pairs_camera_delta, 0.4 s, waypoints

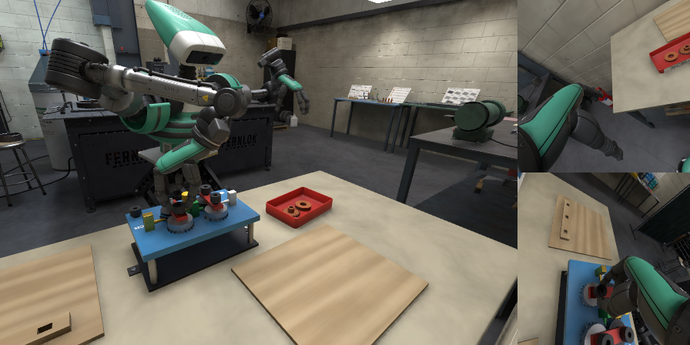R -159 64 500, -3 93 37, -99 1 -12, 9, tips 9 31 124, 16 64 126, 6 45 63, -10 43 56, -22 42 51. L 126 -249 1005, -2 93 36, -84 -21 50, 96, tips 15 12 123, 21 -106 124, 4 -106 125, -13 -107 122, -28 -104 102. Base. Camera 383, 3 -93 -36

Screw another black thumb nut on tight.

R: position x=+0 y=-3 z=-3 rotation rx=+0.1 ry=+0.0 rz=-0.1 grip=+7 thumb thumb_x=+1 thumb_y=-6 thumb_z=+0 index index_x=+0 index_y=+5 index_z=+0 middle middle_x=+0 middle_y=-1 middle_z=+2 ring ring_x=+0 ring_y=-1 ring_z=+1 little little_x=+1 little_y=-1 little_z=+1 | L: position x=+0 y=+0 z=+0 rotation rx=+0.2 ry=-0.2 rz=+0.3 | base forward=+0 left=+0 turn_left=+0.0
